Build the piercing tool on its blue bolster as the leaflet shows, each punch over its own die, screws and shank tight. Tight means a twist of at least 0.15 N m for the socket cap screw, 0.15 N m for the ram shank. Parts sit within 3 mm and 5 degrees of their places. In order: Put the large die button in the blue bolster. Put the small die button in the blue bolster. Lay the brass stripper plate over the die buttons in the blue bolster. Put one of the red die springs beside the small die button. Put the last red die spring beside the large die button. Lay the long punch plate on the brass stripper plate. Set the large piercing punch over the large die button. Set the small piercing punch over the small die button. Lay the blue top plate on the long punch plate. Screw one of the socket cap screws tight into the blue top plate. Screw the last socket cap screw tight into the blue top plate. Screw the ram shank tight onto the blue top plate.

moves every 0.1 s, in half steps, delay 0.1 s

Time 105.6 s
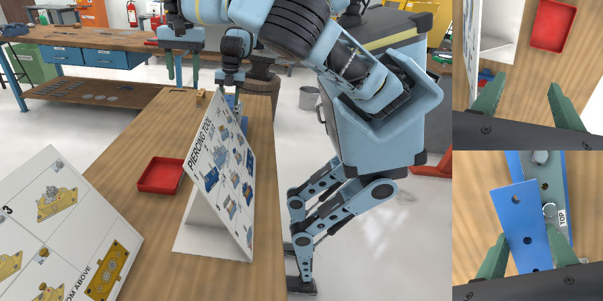C534 R509601488500600500599500487048e537550562 L473557425500600500401500512057e529513373

R526510496
R510512499
R502510499
R500508500
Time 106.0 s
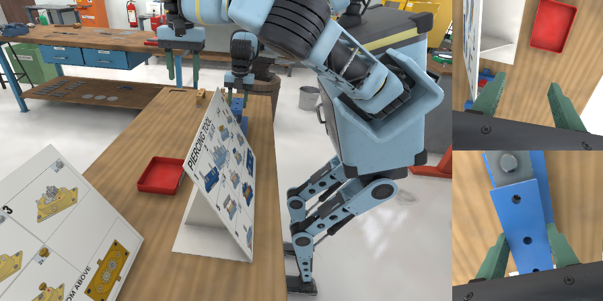C534 R516604488500600499599500487048e538552563 L473557424500600500401500512057e529513373

R500508500
R502508499
R502510499
hold
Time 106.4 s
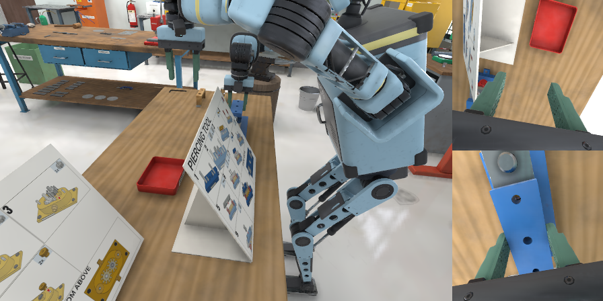C534 R516607488500600499599500487048e538554563 L473557425500600500401500512057e529513373

hold
R500504500500500500510
hold
hold
